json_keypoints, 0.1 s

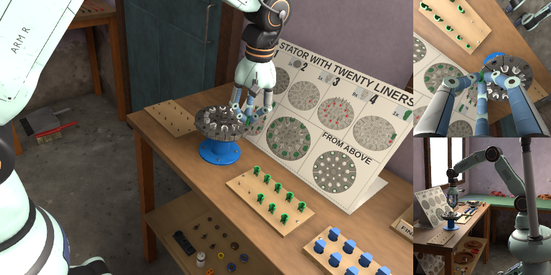R 500 -65 158, 0 -1 -100, -26 96 -1, 6, tips 0 -11 146, 10 6 146, -9 5 146. Base. Camera 16 -510 568, 50 62 -60, 81 -59 7
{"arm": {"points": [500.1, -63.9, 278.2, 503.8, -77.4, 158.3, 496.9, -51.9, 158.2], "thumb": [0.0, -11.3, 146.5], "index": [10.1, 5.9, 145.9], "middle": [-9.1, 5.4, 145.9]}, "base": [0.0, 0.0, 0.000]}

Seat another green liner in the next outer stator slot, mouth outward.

{"arm": {"points": [507.0, -52.4, 265.2, 510.8, -62.1, 145.3, 504.3, -43.2, 145.2], "thumb": [0.0, -6.7, 144.3], "index": [6.1, 2.5, 144.1], "middle": [-5.7, 2.5, 144.0]}, "base": [-0.1, 0.2, 0.000]}
